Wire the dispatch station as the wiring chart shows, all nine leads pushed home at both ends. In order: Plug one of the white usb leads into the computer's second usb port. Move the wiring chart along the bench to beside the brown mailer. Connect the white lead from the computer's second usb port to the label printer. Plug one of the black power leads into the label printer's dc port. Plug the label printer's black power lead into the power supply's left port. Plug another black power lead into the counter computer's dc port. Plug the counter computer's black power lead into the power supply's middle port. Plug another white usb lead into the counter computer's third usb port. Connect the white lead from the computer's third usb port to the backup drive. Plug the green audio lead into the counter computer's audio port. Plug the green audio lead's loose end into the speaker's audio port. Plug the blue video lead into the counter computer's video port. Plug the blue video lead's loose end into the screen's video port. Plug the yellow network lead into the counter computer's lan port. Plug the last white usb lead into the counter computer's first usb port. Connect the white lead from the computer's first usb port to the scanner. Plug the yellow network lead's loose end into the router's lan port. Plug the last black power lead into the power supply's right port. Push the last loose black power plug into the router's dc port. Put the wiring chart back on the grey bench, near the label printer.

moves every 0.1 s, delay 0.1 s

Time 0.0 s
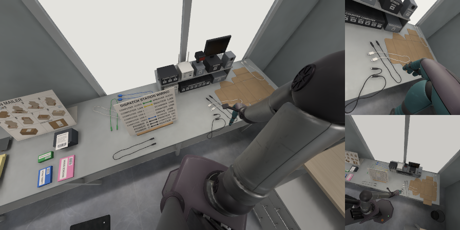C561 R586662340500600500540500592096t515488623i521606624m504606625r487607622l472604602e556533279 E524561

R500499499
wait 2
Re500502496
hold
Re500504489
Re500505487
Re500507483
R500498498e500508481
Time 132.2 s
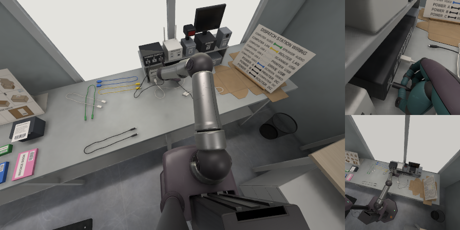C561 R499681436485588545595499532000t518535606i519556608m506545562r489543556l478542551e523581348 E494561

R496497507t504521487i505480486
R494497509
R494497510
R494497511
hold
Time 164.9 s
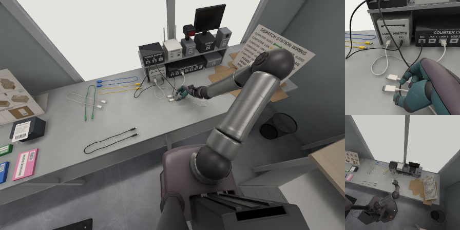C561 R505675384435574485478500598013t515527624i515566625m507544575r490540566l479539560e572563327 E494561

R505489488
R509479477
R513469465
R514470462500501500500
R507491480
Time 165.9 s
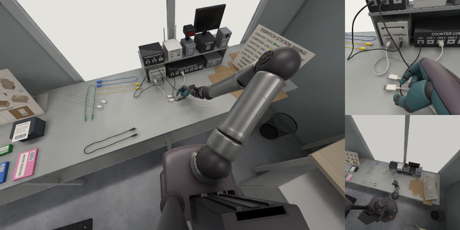C561 R504674387435574486479500598013t515527624i515566625m507544575r490540566l479539560e571563327 E494561

R487505533
hold
hold
hold
hold
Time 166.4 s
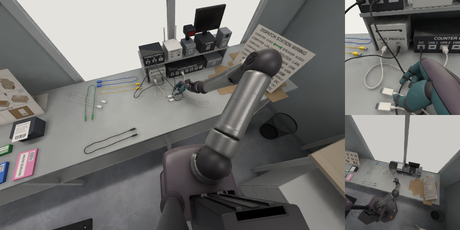C561 R501675395435575487480500598013t515527624i515566625m507544575r490540566l479539560e567566332 E494561

hold
R495508499500499501500
R491516499500497501500
R488523499
R487525499500497500500
R484519497
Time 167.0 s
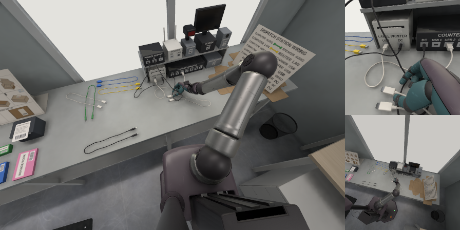C561 R498682395434574484477500597013t515527624i515566625m507544575r490540566l479539560e568572335 E494561

R481512495
R484505495
hold
hold
hold
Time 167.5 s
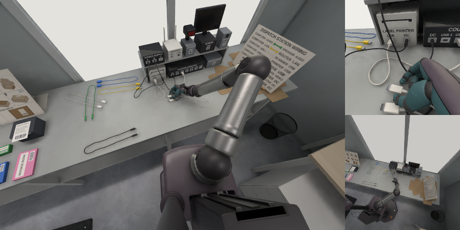C561 R493684394435574484476500597013t515527624i515566625m507544575r490540566l479539560e567575337 E494561

hold
Rt499505500i500496500
hold
Rt499505500i500495500
Rt499505500i500495500
Rt499505500i500495500
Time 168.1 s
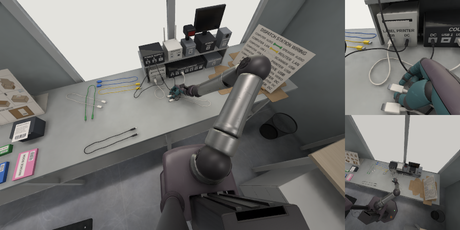C561 R493684394435574484476500597006t516531625i515562626m507544575r490540566l479539560e567575337 E494561

Rt499503499i500497499
Rt500510497i502491497m500500498r500500498l500501499
Rt500516495i502485495m500500497r500500497l501500497
Rt500513497i502488497m500500497
Rt499509498i501492498m500500497r500500497l501500497
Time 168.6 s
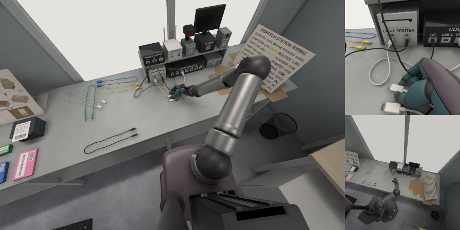C561 R493684394435574484476500597004t516533625i515560626m507544572r490540564l479539558e567575337 E494561

Rm500500497r500500497l500500497
Rm500500497
Rm500500497r500500497l500501498
Rm500500497
Rm500500497r500501498l500501499
R501499497t500510497i502490497l500501499
R505495485t500513496i502487496m500501498r499501498l500501498
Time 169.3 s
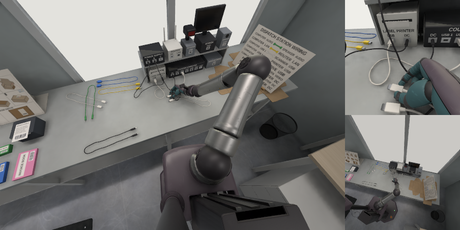C561 R493684394435574484476500597004t516533625i516560626m507544566r490541559l479540553e568575337 E494561

R511490470t500514496i502486496m500501498e513485484
R517479453m500501498r500501498e517473473
R521469442m500500498l500501499
R522456439t501514496r500501499
R521448445500501500500t501517495i503483494
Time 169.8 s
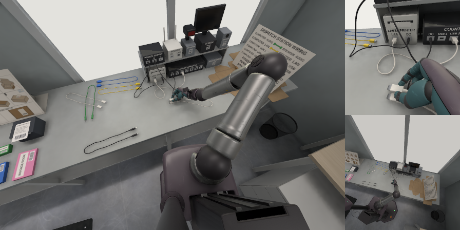C561 R499676378435574485477500597004t515533625i515560626m507545563r490542557l478542551e573565327 E494561

R522449467500509500500t502519493i504481492r499501499
R524457492500518500500t502522492i504478491
R527473517499528500500t503524491i504476490
R528486535499534500500t503522492i502479492
R528497545500537500500t503519493i504482493
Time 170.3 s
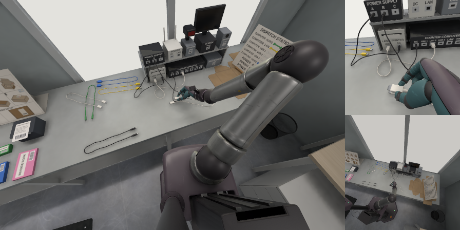C561 R508661376433574500500500600003t514534625i515560626m507545563r489543556l478542551e569548313 E494561

R528502550500538500500t503522492i504479492
R526504546500535499500t503524491i504476490
R523503541500531499500t503526489i503474488
R519503535500527499500t504527489i502472487e440496519
R516504531500524499500t506527489e422498519
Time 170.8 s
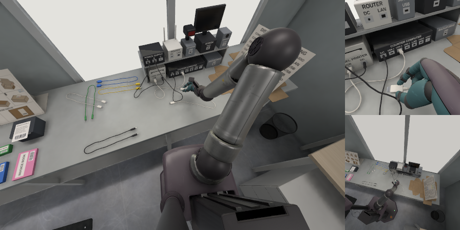C561 R518662394439574528543501590002t512535624i518560626m507545563r489543556l478542551e553546319 E494561

R514504527500521499500t508526489e403501518
R512502526501519499500e393508514
R511499525501518499500e391516509
R510498525502517499500e393525504
R512498530501520499500t508527489i502473488e388540501
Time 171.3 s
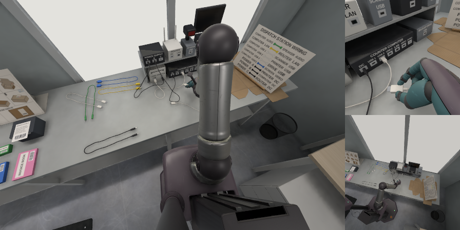C561 R524665404449575542564501577003t513535624i518560626m507545563r489543556l478542551e517549325 E494561

R515500536501524499500e389554498
R517501545501529499500e399565498
R518503553502533498500e420569501
R515510560502534498500e445569509
R508522562501529499500e469567518
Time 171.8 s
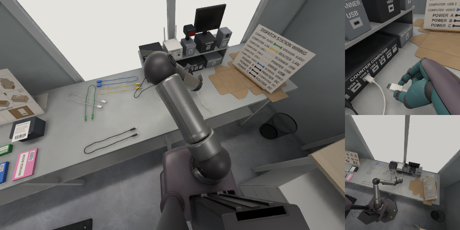C561 R532667424470575559589501545003t518534625i516560626m507545563r489543556l478542551e484570326 E494561

R500530560501522499500
R494531551
R493524539
R494515523t501527489
hold
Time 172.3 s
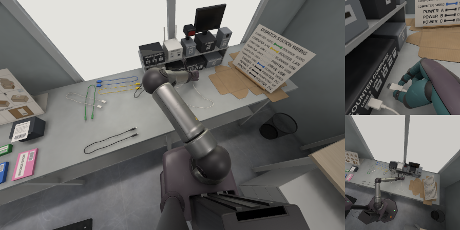C561 R530676440479575563595500531003t518534625i516560626m507545563r489543556l478542551e482587333 E494561

Rt500522492i503478491
Rt500514496i502485495l500500499
Rt500513496i502486496
hold
Ri502486495
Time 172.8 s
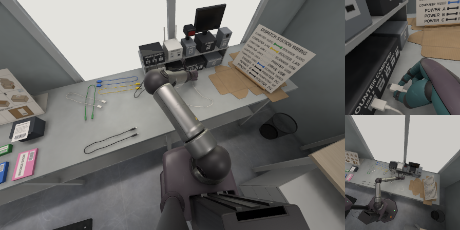C561 R530677441480575563595500531004t517534625i515560626m507545563r489543556l478542550e482588334 E494561

hold
hold
R502499500
hold
hold
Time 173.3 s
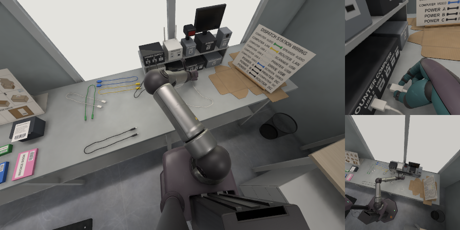C561 R530677441480575563595500531004t517534625i515560626m507545563r489543556l478542550e482588334 E494561

hold
Rt499514495l501500501
hold
hold
R499500502501500500500
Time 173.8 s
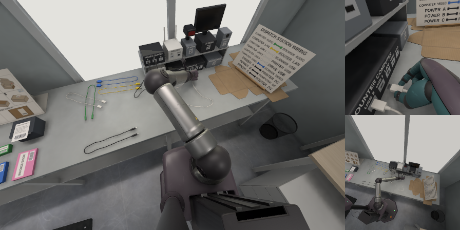C561 R530677441480575563595500531004t516534625i515560626m507545563r489543556l478542551e482588334 E494561

R498501505503500500500
R496501508
R496501508503500500500
R497499508
R498499506
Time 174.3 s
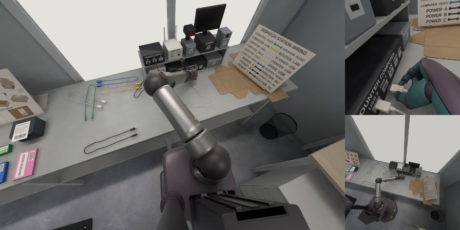C561 R529677444480573565595498531004t515534625i515560626m507545563r489543556l478542551e481592334 E494561

R499500505500502501500e507498505
R500500504500504502500e510495506
R500499503
Ri503484495
Rt503517495i503482494
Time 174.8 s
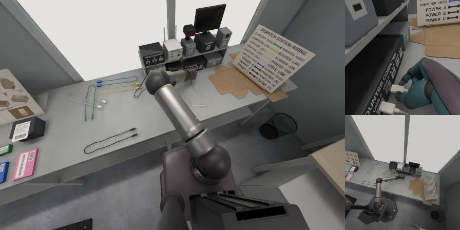C561 R529677445481573566596500528004t513534624i516560626m507545563r489543556l478542551e483591336 E494561

Rt505520493i504479492
Rt505522492i504477490
Rt505524491i504474489
Rt506526489i503472487
hold
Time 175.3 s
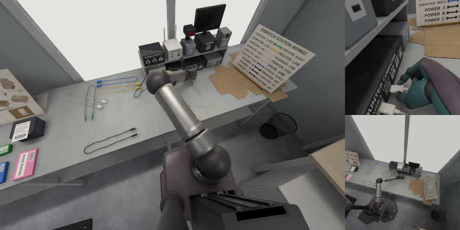C561 R529677445481573566596500528003t513534624i517560626m507545563r489543556l478542551e483591336 E494561

Ri503473488
Rt507527489
hold
R500499499
R502499494
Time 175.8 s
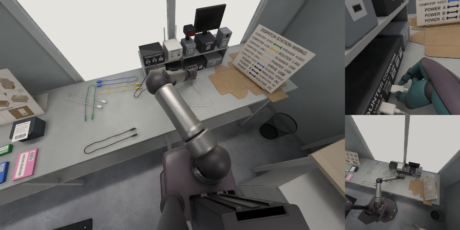C561 R529677445481573566596500528003t513535624i516560626m507545563r489543556l478542551e483591336 E494561

R503499489500499500500
R505499485500497499500t507525490i504474489
R505498485500497498500t505518494i502482493
R504498489t504513496i502486495
Rt501513496
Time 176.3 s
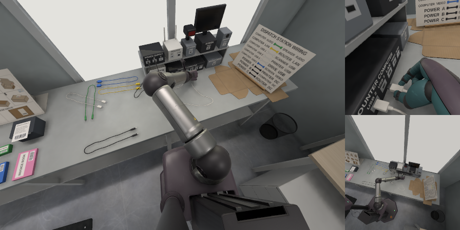C561 R530677441480573565595498531004t518534625i516560626m507545563r489543556l478542551e480591333 E494561

Rt500514496
hold
hold
R500501503500499499500
R500501507
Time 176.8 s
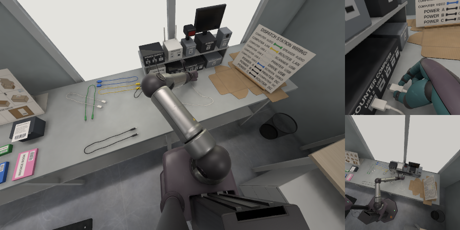C561 R530677441480573565595498531004t518533625i516560626m507545563r489543556l478542551e479592333 E494561

R499501510
R499500510500499499500
R499500508t499514496
R498500506500500500500
R499500505500502502500e512493506
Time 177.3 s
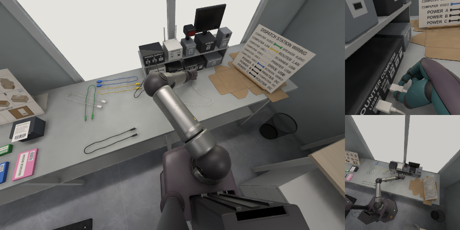C561 R529678445481574565595497532004t516533625i516560626m507545563r489543556l478542551e481592335 E494561

R500499504499504503500
hold
Rt503516495i502485495
R500499501500501501500t504519494i503483494
Rt504522493i503481493
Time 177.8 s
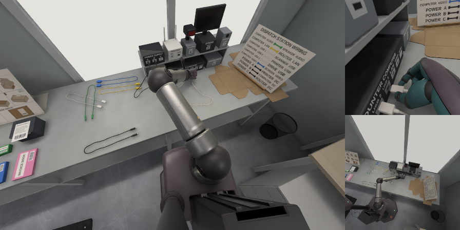C561 R529677445481574565596500528004t514533625i517560626m507545563r489543556l478542551e485589337 E494561

R500499501t505524491i504478491
Rt505526490i503475490
Rt506527489i501472487
Rt506525489i495475488
Ri499473487
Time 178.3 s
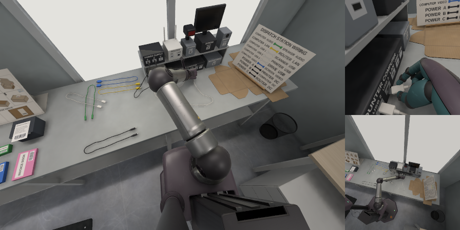C561 R529677446481574565596500528002t509535624i517559626m507545563r489543556l478542551e486588337 E494561

Rt508523492i502476490
Rt507516496i501483494
R501500498t506513496i501486495
R502500494t506515496
R504500490500499500500
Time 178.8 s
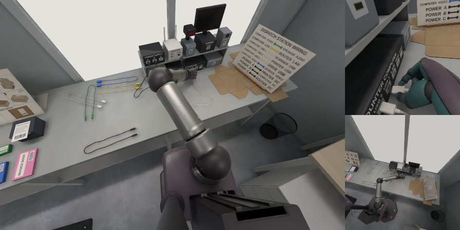C561 R529677445481574565596500528004t511534625i515560626m507545563r489543556l478542551e485589337 E494561

R505499485501498498500
R506498484501496497500
R504498487
hold
hold
